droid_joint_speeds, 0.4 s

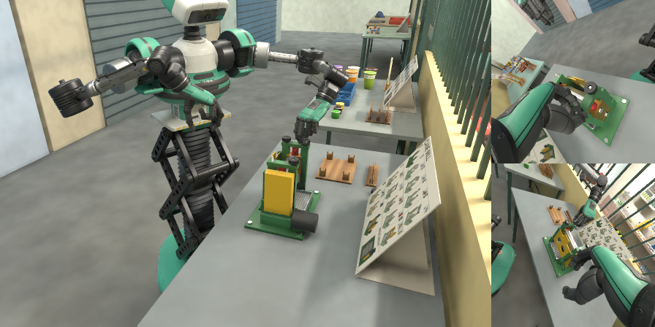R joints 66 71 -43 113 109 -80 -29, 417 -224 332, -1 0 -100, 35 94 -1, 42, tips 15 18 124, 24 76 126, 6 76 125, -10 41 66, -21 39 59. L joints 86 45 -81 84 115 -71 -57, 511 118 230, 1 0 -100, 3 100 0, 15, tips 32 -33 123, 25 -65 126, 4 -61 124, -10 -43 55, -22 -42 50. Torso joints 315. Base. Camera 1272 -756 706, -70 56 -44, 63 78 -1

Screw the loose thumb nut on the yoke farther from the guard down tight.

[0.00, -0.01, -0.01, -0.02, -0.01, -0.01, -0.01, 0.56, 0.000, 0.000, 0.000, 0.000, 0.000, 0.000, 0.000, 0.000, 0.000, 0.000, 0.000, 0.000, 0.000, 0.000, 0.000, 0.00, -0.02, 0.00, -0.02, 0.00, -0.01, -0.01, 0.73, -0.008, 0.019, 0.001, -0.001, -0.017, 0.000, 0.000, -0.019, 0.001, 0.000, 0.000, 0.000, -0.001, -0.001, 0.003, 0.000, 0.000, 0.000, 0.000]
